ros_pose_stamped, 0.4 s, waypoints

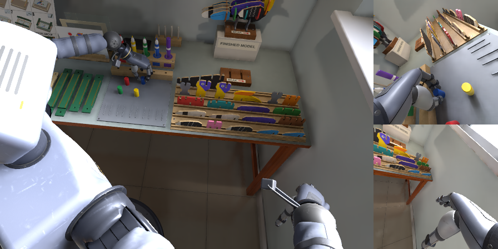R 436 -427 995, 0 0 -100, 100 0 0, 96, tips 15 -12 123, 21 106 124, 4 106 125, -13 107 122, -28 104 102. L 555 344 818, -1 0 -100, -76 65 0, 15, tips 15 -31 125, 24 -61 125, 6 -60 126, -10 -40 66, -21 -39 59. Base. Camera 79 -320 1649, 44 34 -83, 69 -72 6
right_pose: {position: {x: 0.4363, y: -0.4270, z: 0.9945}, orientation: {x: -0.707, y: -0.708, z: 0.000, w: 0.000}}
right_gripper: {position: 0.0960}
right_thumb: {thumb_x: 0.0149, thumb_y: -0.0120, thumb_z: 0.1231}
right_index: {index_x: 0.0211, index_y: 0.1056, index_z: 0.1242}
right_middle: {middle_x: 0.0039, middle_y: 0.1063, middle_z: 0.1253}
right_ring: {ring_x: -0.0126, ring_y: 0.1067, ring_z: 0.1216}
right_little: {little_x: -0.0282, little_y: 0.1043, little_z: 0.1022}
left_pose: {position: {x: 0.5549, y: 0.3436, z: 0.8179}, orientation: {x: 0.417, y: -0.909, z: -0.001, w: 0.002}}
left_gripper: {position: 0.0146}
left_thumb: {thumb_x: 0.0154, thumb_y: -0.0308, thumb_z: 0.1250}
left_index: {index_x: 0.0243, index_y: -0.0610, index_z: 0.1254}
left_middle: {middle_x: 0.0059, middle_y: -0.0598, middle_z: 0.1257}
left_ring: {ring_x: -0.0099, ring_y: -0.0400, ring_z: 0.0657}
left_little: {little_x: -0.0214, little_y: -0.0388, little_z: 0.0593}
base: {forward: 0.0000, left: 0.0000, turn_left: 0.000}

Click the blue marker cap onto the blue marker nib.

right_pose: {position: {x: 0.4365, y: -0.4270, z: 0.9943}, orientation: {x: -0.707, y: -0.708, z: 0.000, w: 0.000}}
left_pose: {position: {x: 0.5820, y: 0.3552, z: 0.8641}, orientation: {x: 0.475, y: -0.880, z: -0.001, w: 0.003}}
left_gripper: {position: 0.0005}
left_thumb: {thumb_x: 0.0159, thumb_y: -0.0417, thumb_z: 0.1219}
left_index: {index_x: 0.0234, index_y: -0.0580, index_z: 0.1246}
left_middle: {middle_x: 0.0059, middle_y: -0.0553, middle_z: 0.1238}
left_ring: {ring_x: -0.0099, ring_y: -0.0400, ring_z: 0.0627}
left_little: {little_x: -0.0204, little_y: -0.0388, little_z: 0.0563}
